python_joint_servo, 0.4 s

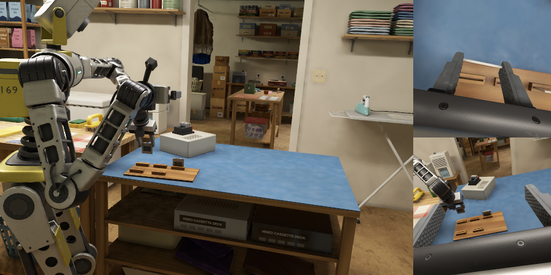R joints 10 19 16 139 -89 78 -26, 356 -119 1161, 39 92 -7, 92 -39 1, 110. L joints 91 65 -125 129 46 -87 -38, 345 346 887, 22 46 -86, 92 -40 2, 49. Torso joints 454. Base. Camera 262 -1207 1280, 22 95 -22, 98 -21 5
right.servo_j([0.169, 0.327, 0.274, 2.427, -1.548, 1.367, -0.458])
right.gripper.move(0.110)
left.servo_j([1.596, 1.126, -2.181, 2.253, 0.811, -1.511, -0.668])
left.gripper.move(0.049)
torso.move(0.454)
base.move(0.000, 0.000, 0.000)

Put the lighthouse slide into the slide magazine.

right.servo_j([0.167, 0.326, 0.273, 2.428, -1.549, 1.367, -0.460])
left.servo_j([1.672, 1.358, -2.086, 2.113, 0.830, -1.342, -1.144])
left.gripper.move(0.046)
torso.move(0.455)
